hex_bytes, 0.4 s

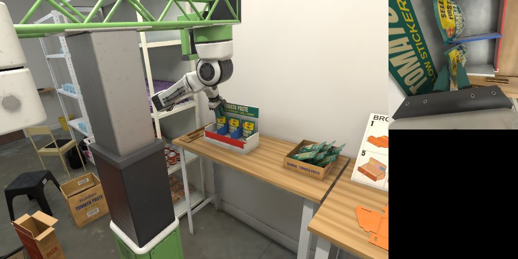R 126 476 1362, 25 93 25, -67 36 -65, 20. Base. Camera 631, -3 38 92, 100 9 0

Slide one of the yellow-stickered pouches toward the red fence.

7FF801808800800800DA2800800800
